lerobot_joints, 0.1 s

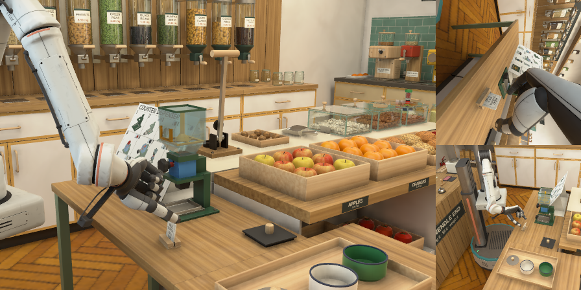R joints 81 22 131 48 79 122, 352 -358 95, 70 -37 -61, 46 89 -1, 51, tips 21 16 177, 22 116 178, 9 62 105, -14 57 94, -31 56 85. Torso joints 469. Base. Camera -452 -1097 515, 79 57 -23, 59 -81 1
{"j1.pos": 80.8, "j2.pos": 22.1, "j3.pos": 130.7, "j4.pos": 47.6, "j5.pos": 78.9, "j6.pos": 121.6, "grip.pos": 38, "thumb_x.pos": 21.4, "thumb_y.pos": 16.4, "thumb_z.pos": 176.6, "index_x.pos": 21.7, "index_y.pos": 116.0, "index_z.pos": 178.3, "middle_x.pos": 9.2, "middle_y.pos": 61.8, "middle_z.pos": 105.5, "ring_x.pos": -13.9, "ring_y.pos": 57.2, "ring_z.pos": 93.9, "little_x.pos": -30.5, "little_y.pos": 55.7, "little_z.pos": 84.7, "t1.pos": 469.2, "forward.pos": 0.0, "left.pos": 0.0, "turn_left.pos": 0.0}

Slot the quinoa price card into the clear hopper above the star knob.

{"j1.pos": 80.6, "j2.pos": 22.4, "j3.pos": 130.6, "j4.pos": 47.6, "j5.pos": 78.7, "j6.pos": 121.6, "grip.pos": 35, "thumb_x.pos": 21.4, "thumb_y.pos": 20.4, "thumb_z.pos": 176.6, "index_x.pos": 21.7, "index_y.pos": 113.0, "index_z.pos": 178.3, "middle_x.pos": 8.9, "middle_y.pos": 61.8, "middle_z.pos": 105.6, "ring_x.pos": -13.9, "ring_y.pos": 57.1, "ring_z.pos": 94.0, "little_x.pos": -30.3, "little_y.pos": 55.7, "little_z.pos": 84.8, "t1.pos": 469.2, "forward.pos": 0.0, "left.pos": 0.0, "turn_left.pos": 0.0}
